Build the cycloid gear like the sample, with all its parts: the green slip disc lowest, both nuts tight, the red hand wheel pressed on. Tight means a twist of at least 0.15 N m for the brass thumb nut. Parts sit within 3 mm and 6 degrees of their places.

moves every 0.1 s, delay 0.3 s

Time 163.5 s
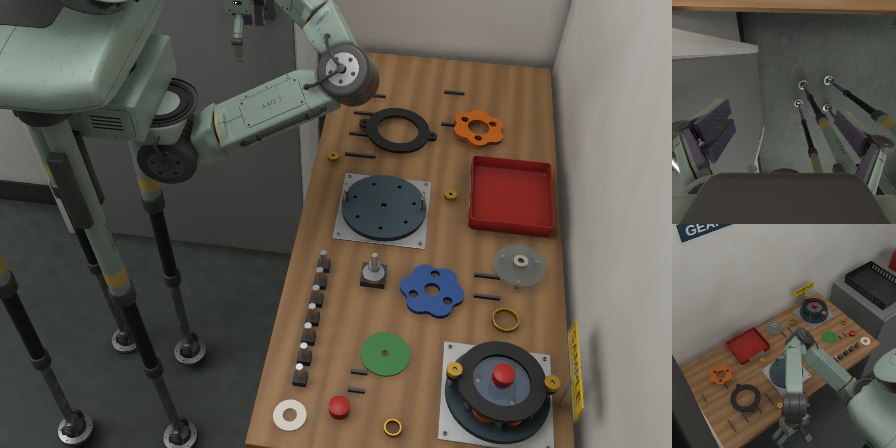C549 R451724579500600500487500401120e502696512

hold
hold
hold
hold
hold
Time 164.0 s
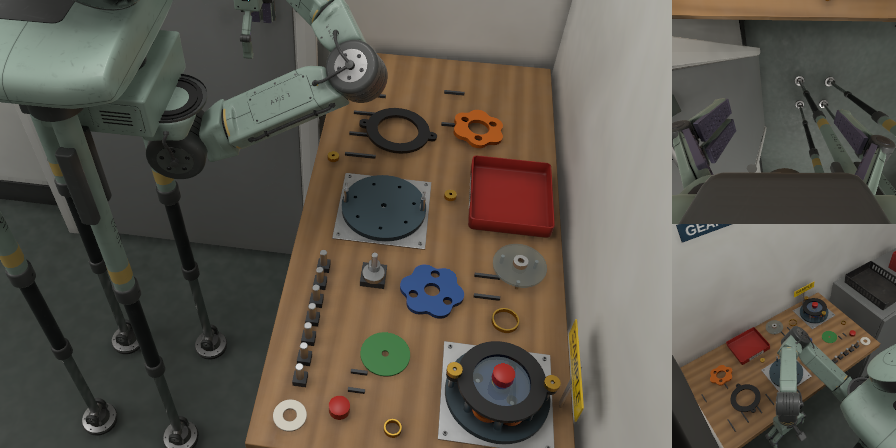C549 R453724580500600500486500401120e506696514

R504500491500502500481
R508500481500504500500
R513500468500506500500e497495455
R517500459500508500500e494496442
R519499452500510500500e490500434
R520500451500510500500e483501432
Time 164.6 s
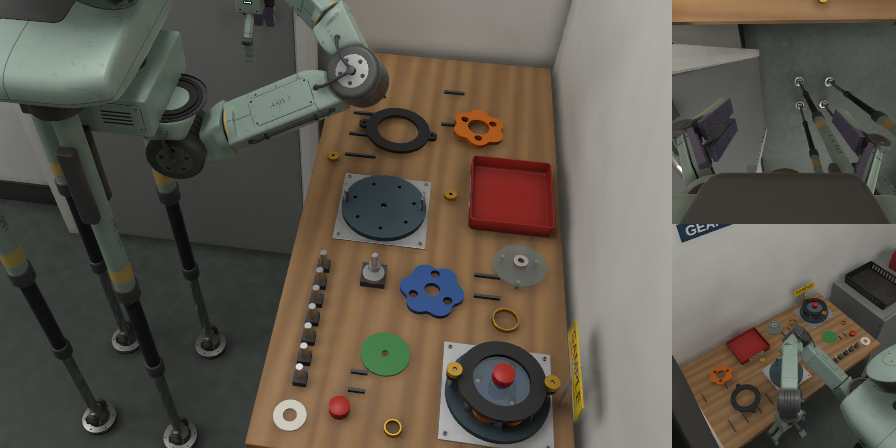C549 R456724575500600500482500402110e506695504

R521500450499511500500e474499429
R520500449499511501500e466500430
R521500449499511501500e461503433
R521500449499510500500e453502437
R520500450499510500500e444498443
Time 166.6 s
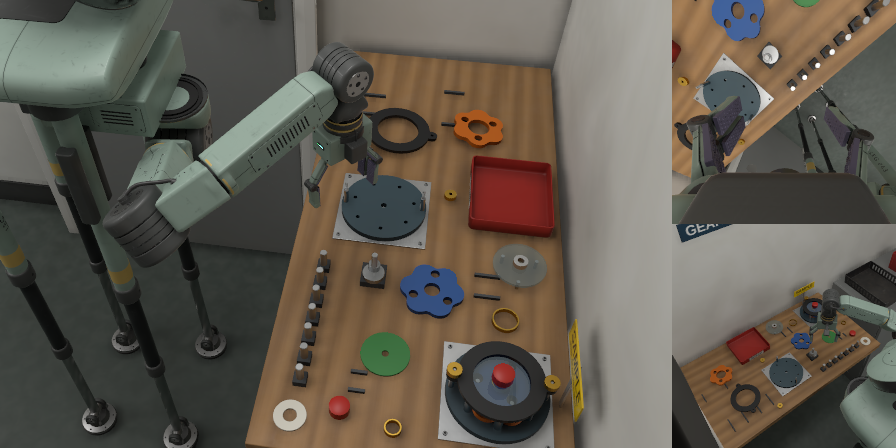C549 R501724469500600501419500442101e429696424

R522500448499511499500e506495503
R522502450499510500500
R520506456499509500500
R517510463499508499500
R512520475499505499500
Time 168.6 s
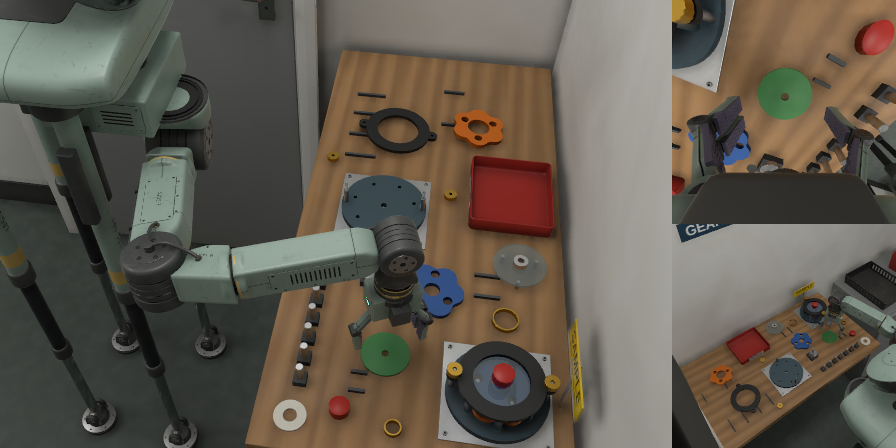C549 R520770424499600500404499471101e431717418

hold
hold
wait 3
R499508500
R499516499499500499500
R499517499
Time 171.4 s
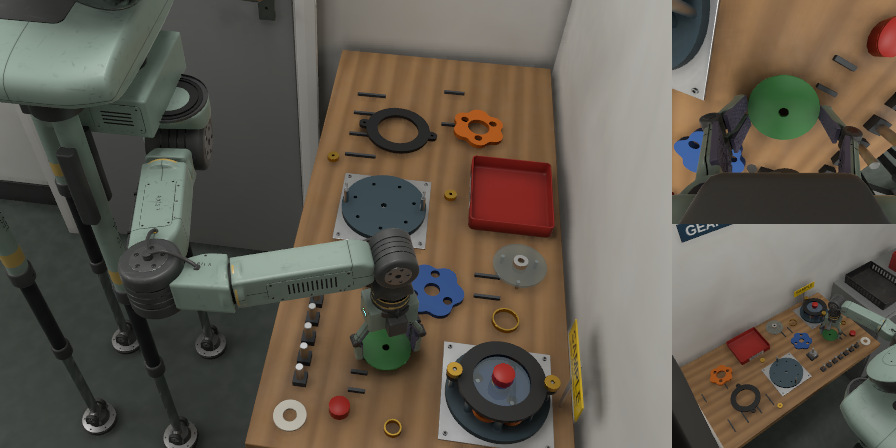C549 R520773424501600499404500470088e429718418

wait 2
R500490500
R500479501
R501466505
R501461513
R501471530
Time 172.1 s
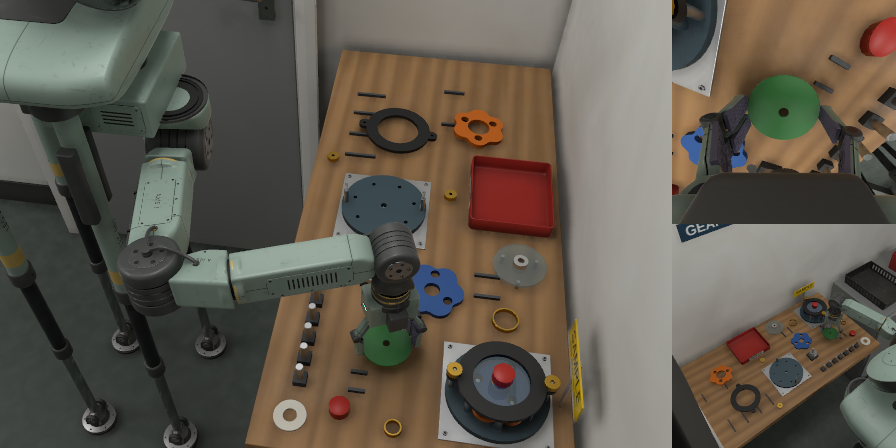C549 R520768424500600499404500470088e429716419

R502487545501499501500
R502496552501498501500
R502499555501498500500
R502500556500498500500
R502500556
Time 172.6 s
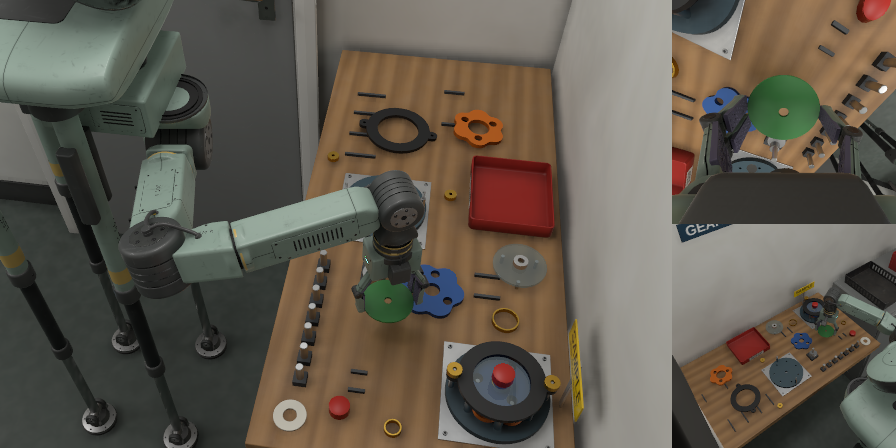C549 R520756439500600500405500470088e432709420

R503500555501498500500
R502500555
R502500554501498500500
R502500554
R503500556501498500500e533488516
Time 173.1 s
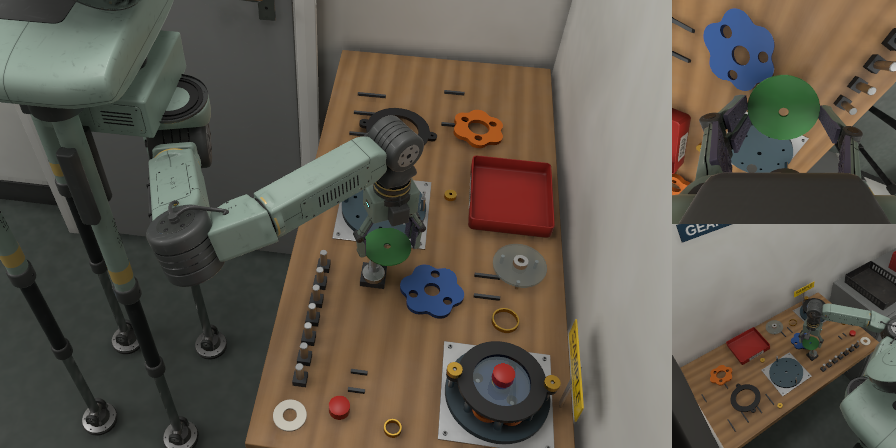C549 R521756470500600499406500466088e443705423

R503500553
R502503550501499500500
R501507544501499500500
R501517531501499500500
R501525518
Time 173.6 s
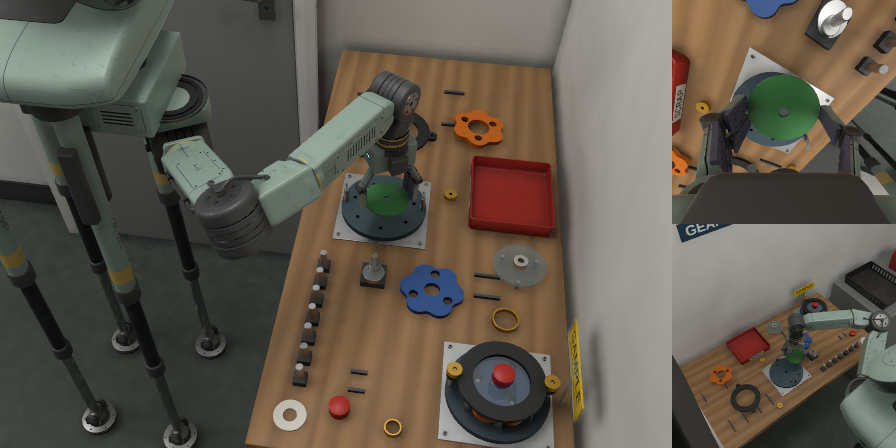C549 R522756499500600499407500464088e460699431

R501530508
R500530502
R500524500
R500516500
R500508499
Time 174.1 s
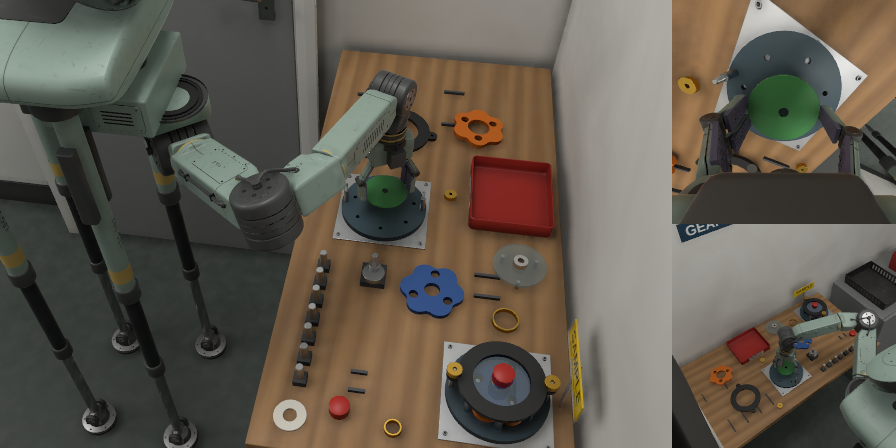C549 R522768512500600500407500463088e471701437

hold
hold
hold
R500500500
hold
hold
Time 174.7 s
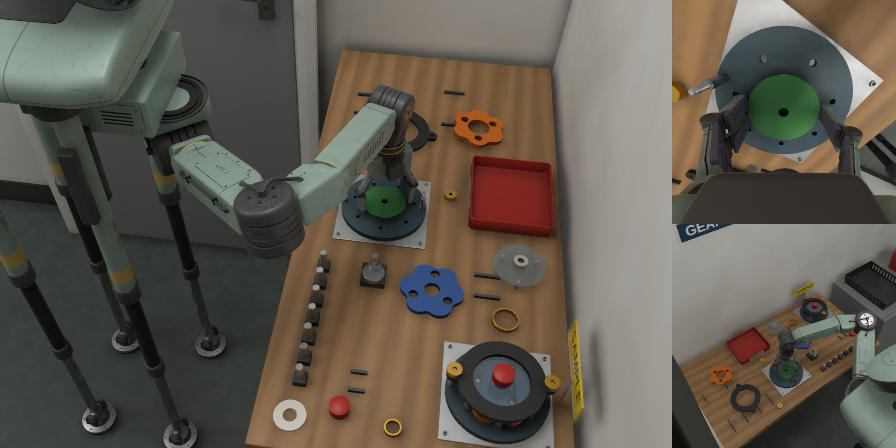C549 R522774511500600500407500463088e472705436

R500502500
R500503500
R500504500
R500504500
R500503500
R500502500
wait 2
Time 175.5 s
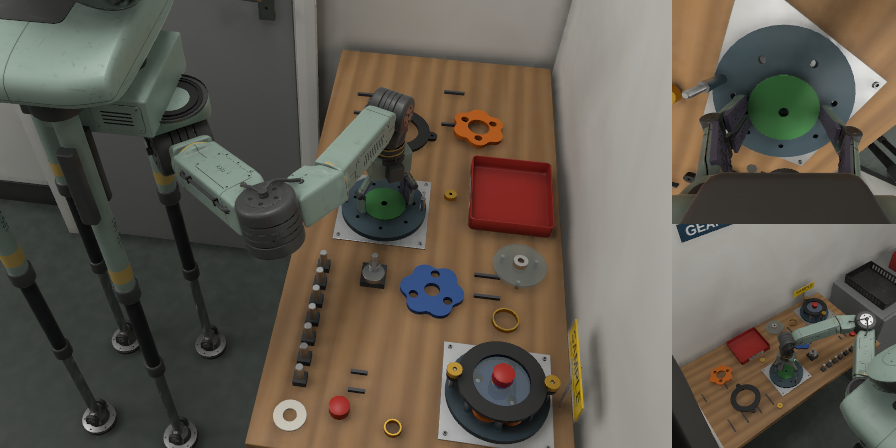C549 R522776511500600500407500463088e473705436

R499501500500500500514
R499501500500500500508
hold
hold
hold
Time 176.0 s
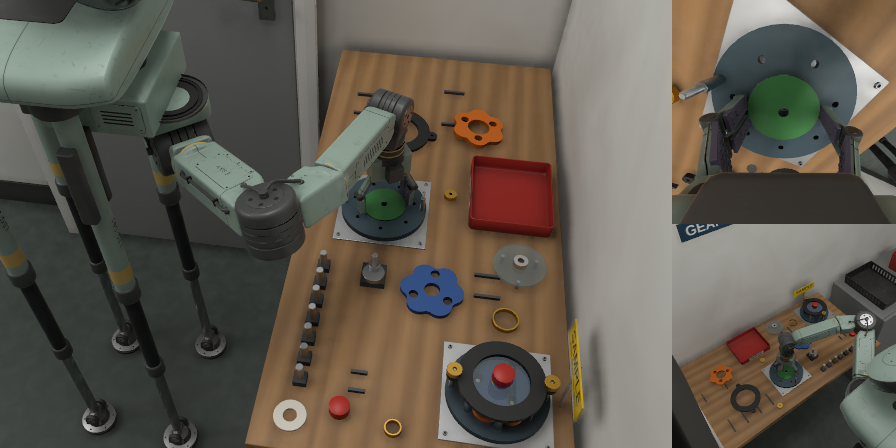C549 R522776511500600500407500463090e473706436

hold
R500491500
R500481500
R501469500
R500460498
R498459488500504500500e488491496
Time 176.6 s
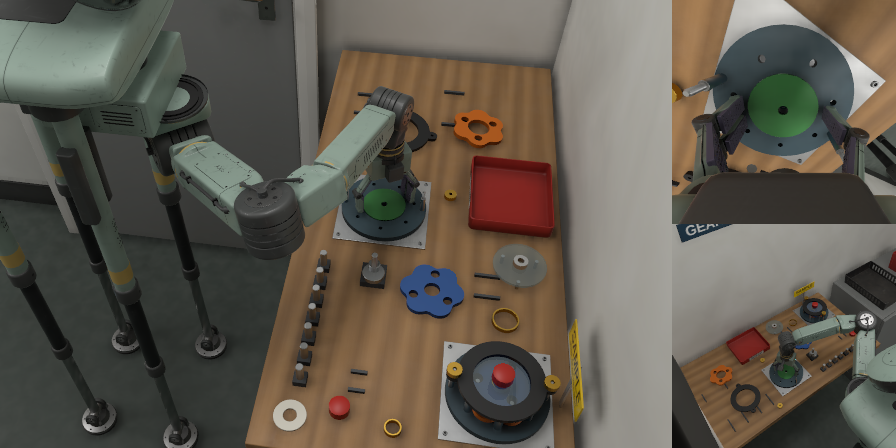C549 R522774511500600500407500463096e472705436

R496465475500508500460e483504488
R494479461500513501460
R493494453500515501460
R492499449499517500462
R492500450499517500500
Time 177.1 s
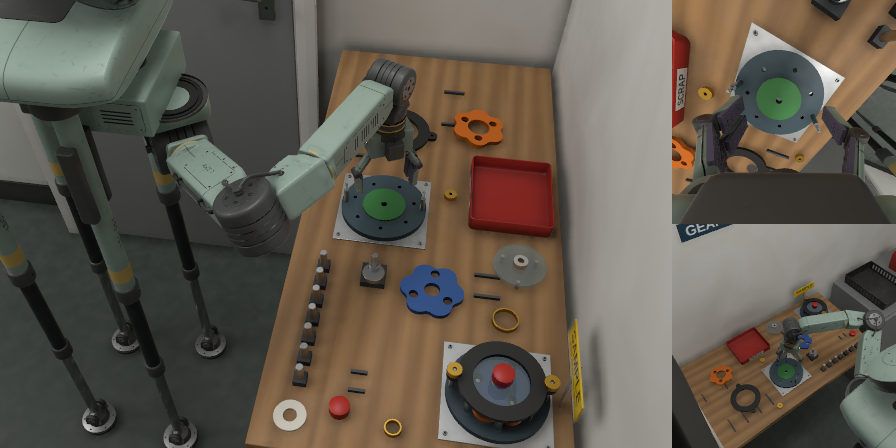C549 R520754501500600500404500474092e463701432

R492500450500516500500
R493501453500515501500
R494503461500513501500
R495505469499510500500
R497508483499506500500
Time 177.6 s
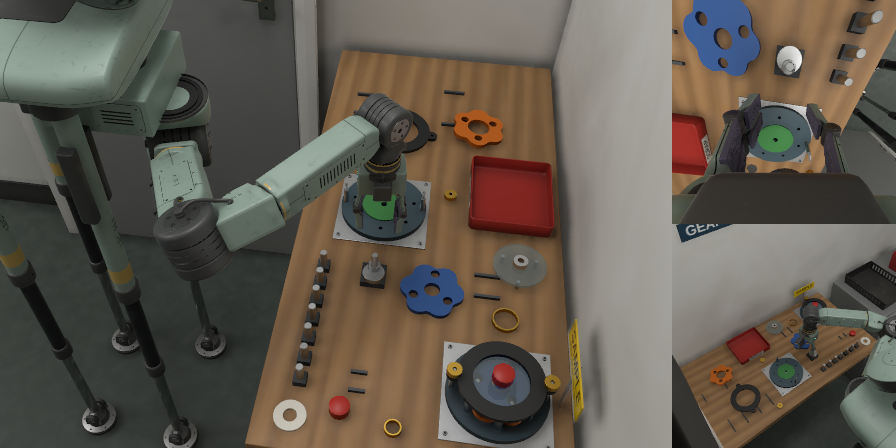C549 R517754474500600501400500504054e442703423

R499510493
R500507498
R500503500
hold
hold
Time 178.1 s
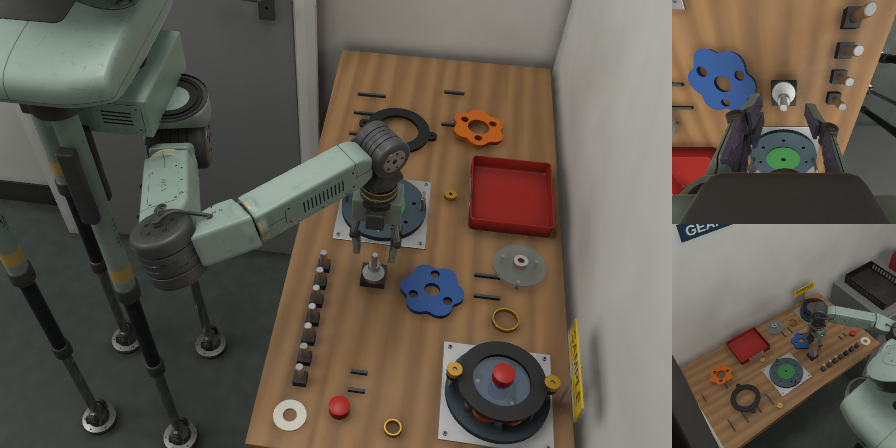C549 R515757465500600500401500514054e437706421

hold
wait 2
R500505500
R501511500
R501514500500501500500
R500513501
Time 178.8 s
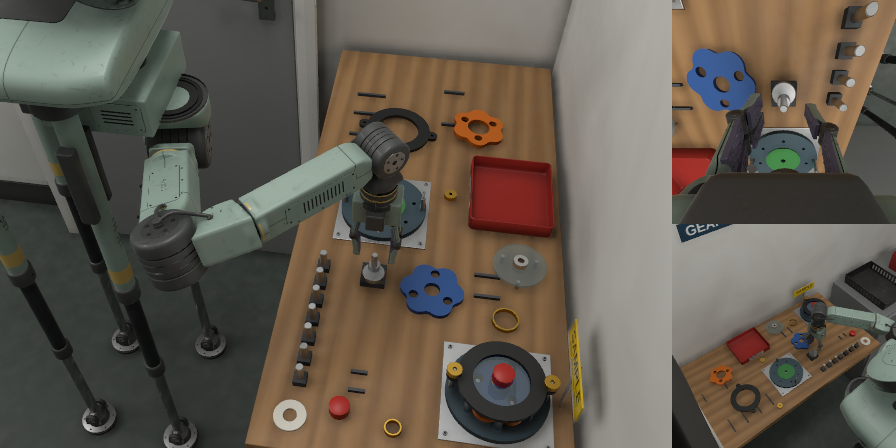C549 R515758465500600500401500514054e437706421

R499512500
R500512500
R500513500
R500512500
R500512500
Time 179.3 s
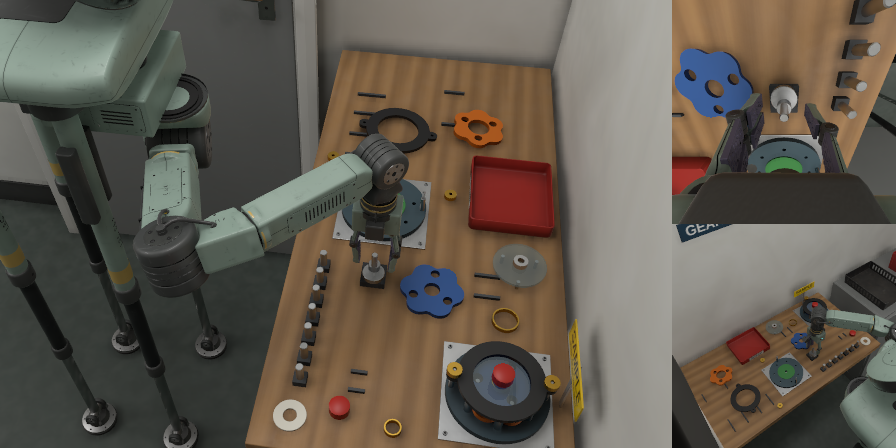C549 R515765465500600500401500515054e437709421

R500513500
R500511500
R500510500
R500506500
R500502500
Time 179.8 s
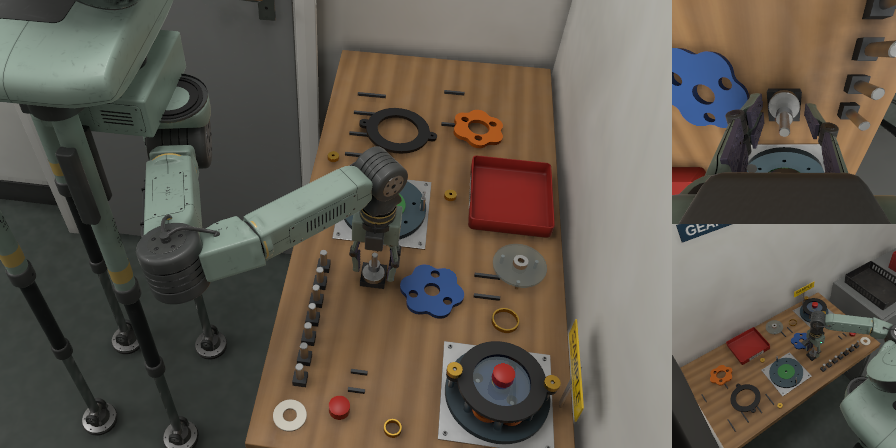C549 R515772466500600500401500515054e437712420

hold
R500500500500500500476
hold
hold
hold
hold
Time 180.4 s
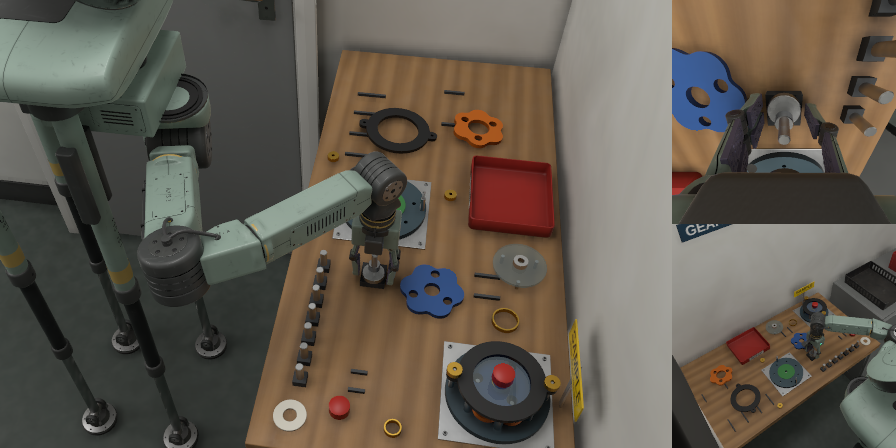C549 R515774466500600500401500515053e437713420

hold
hold
hold
R500496500
R500488500
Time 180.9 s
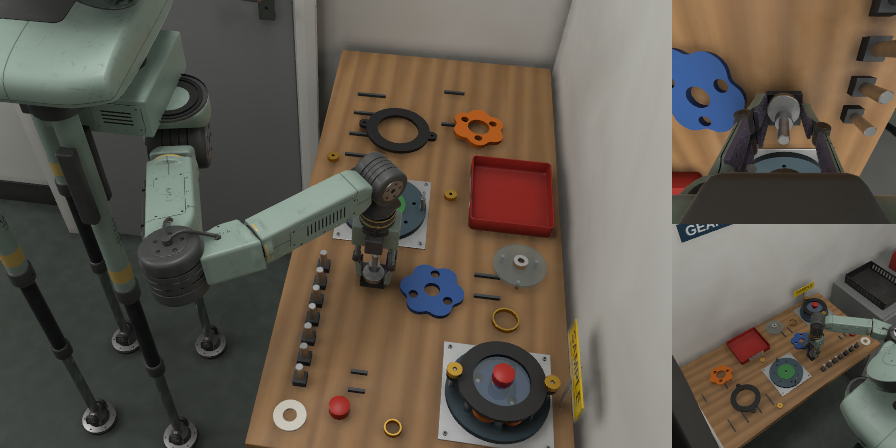C549 R515774466500600500401500515042e438713420

R500482500
R500482500
R500488500
R500494500
hold
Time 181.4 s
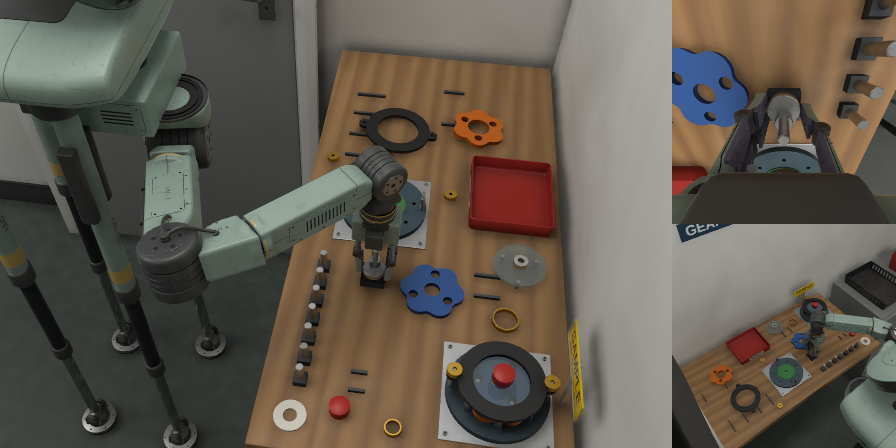C549 R515770466500600500401500515041e437711420

hold
R501494505
R502489513
R504491529
R507496544
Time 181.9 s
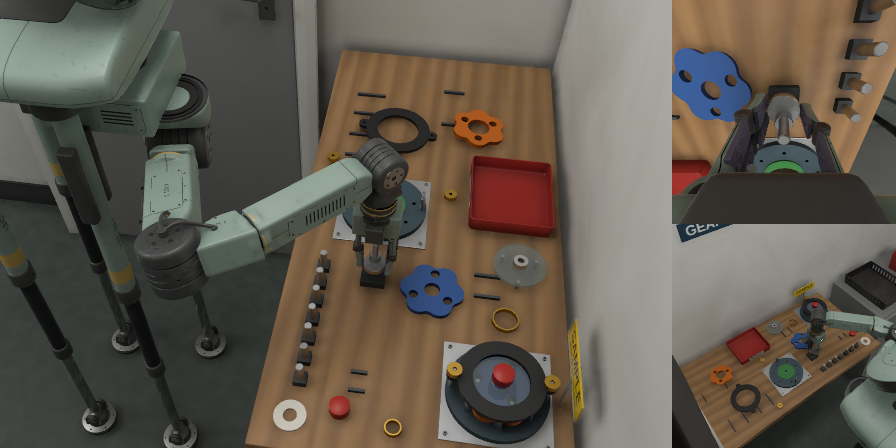C549 R515766466500600500401500515041e437710421

R508499551
R508500553
R508500553
R508500550
R507502543
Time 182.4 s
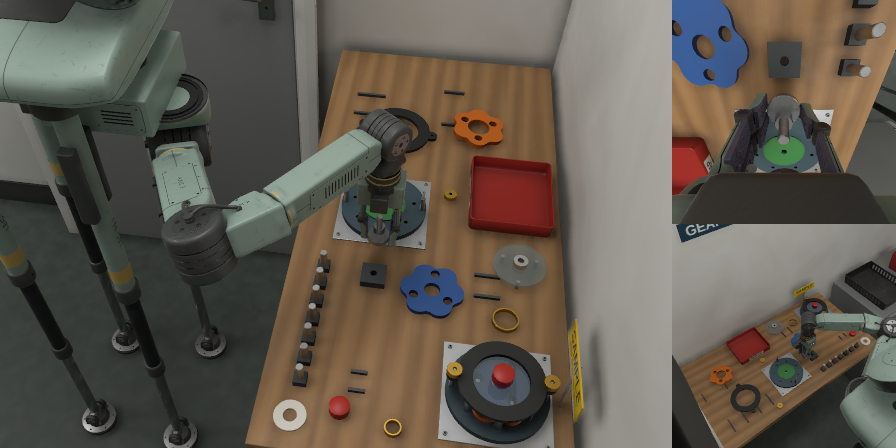C549 R518763483500600499401500515041e450705425

R505505533501501500500
R503510519
R501511507
R500507502
hold
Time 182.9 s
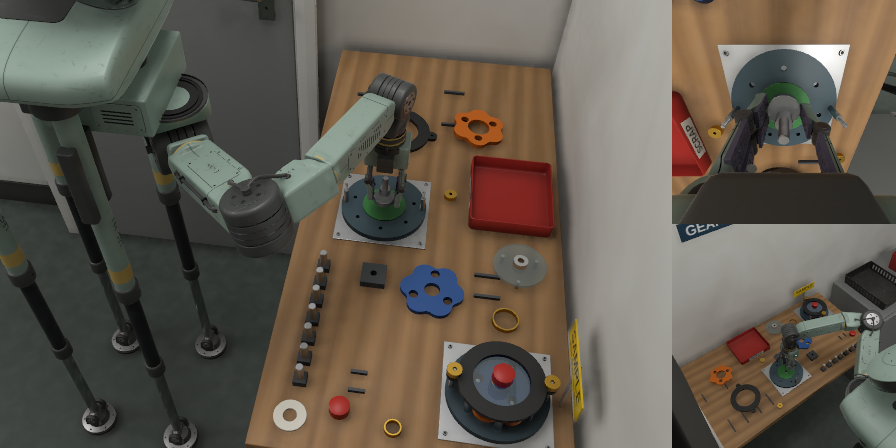C549 R521765508499600500401499515041e469702435

hold
hold
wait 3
R500501499
R500503499
R500505500
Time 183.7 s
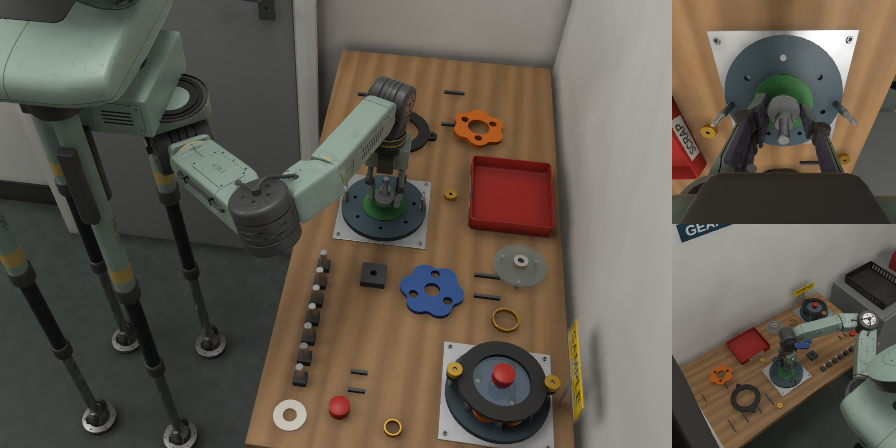C549 R522768510499600500401499516041e471703436

R500506500
R500507500
R500507500
R500506500
R500503500
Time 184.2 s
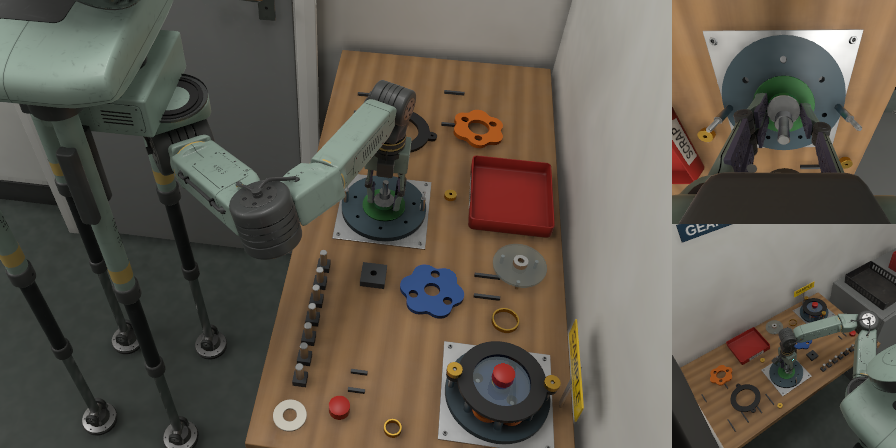C549 R522771510499600500401499516041e471704435

hold
hold
R500501500500499500514
R500501500500499500507
R500500500500500500500
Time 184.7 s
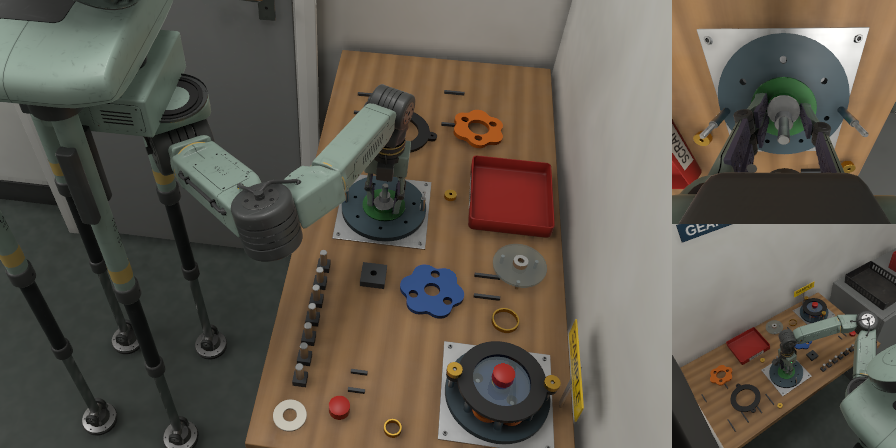C549 R522773510500600500401500516041e471705435

hold
hold
hold
hold
hold
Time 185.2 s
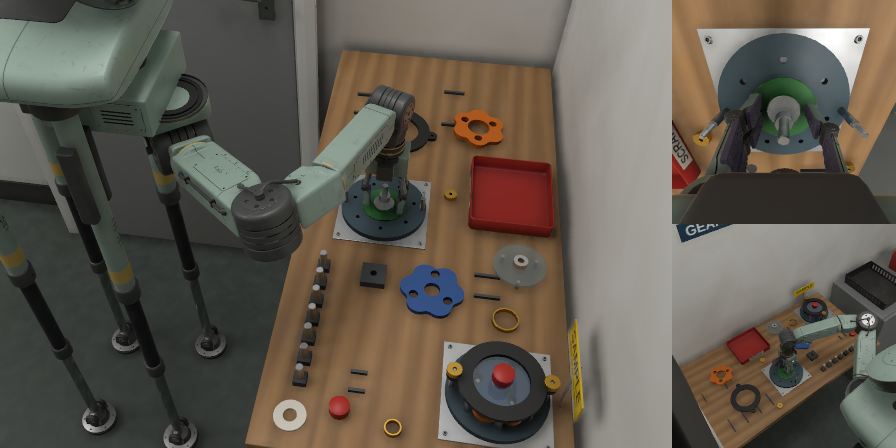C549 R522773510500600500401500515055e472705435

hold
R500491500
R500479500
R499465500
R497457497500500500476
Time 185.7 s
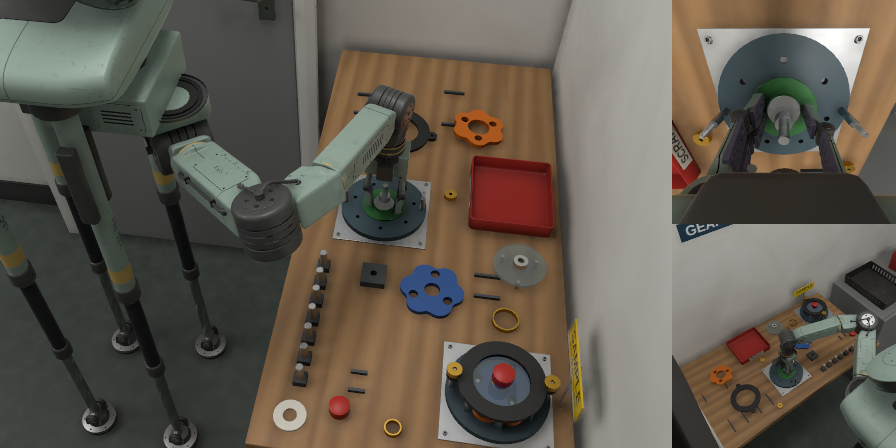C549 R522773510499600500401499515049e472705435

R487464485
R476476471
R469489462
R466497458
R464500457
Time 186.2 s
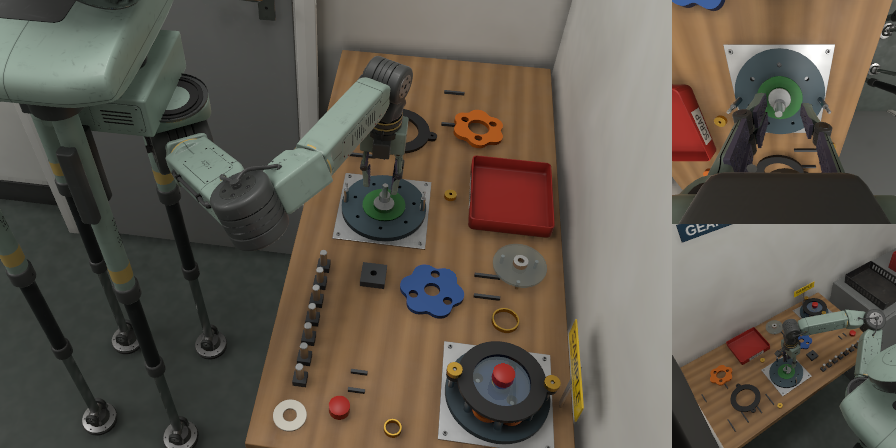C549 R518754506500600500401500515040e466698434

R464501458
R466503460
R469507464
R477515473
R486523483
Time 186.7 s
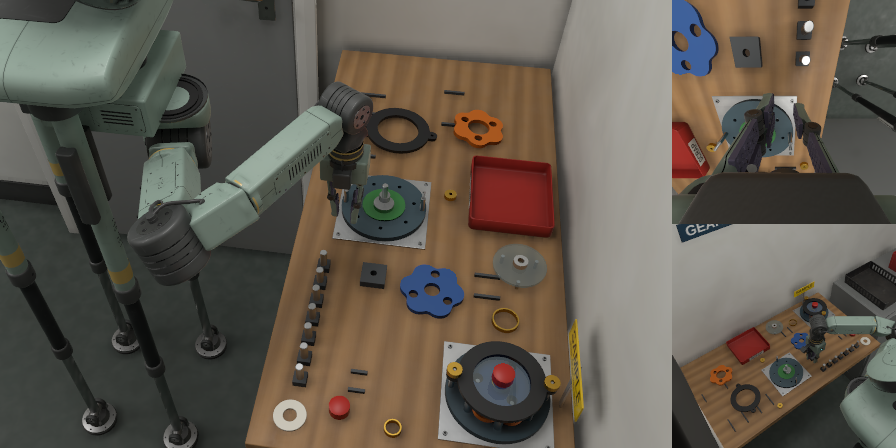C549 R500752483501600501401500515025e437703422

R494522493
R498517498
R499508500
R500503500
hold
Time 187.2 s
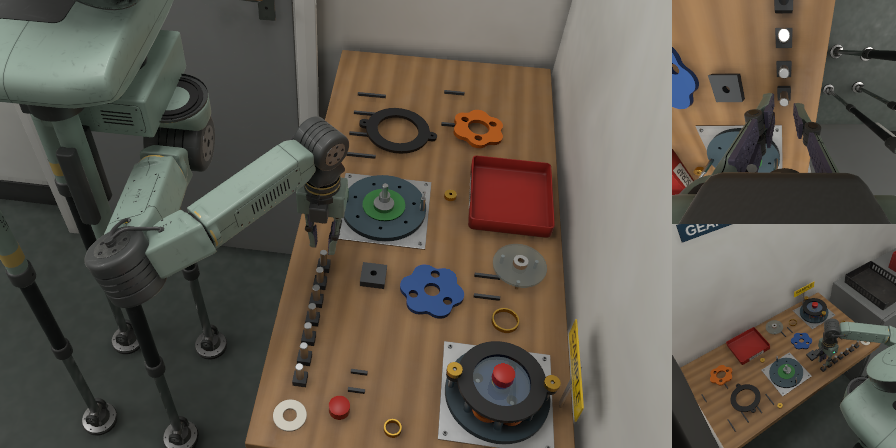C549 R491761473500600500401500515025e419713419

hold
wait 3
R500505500
R500511501500501499500
R500513501
R500512500
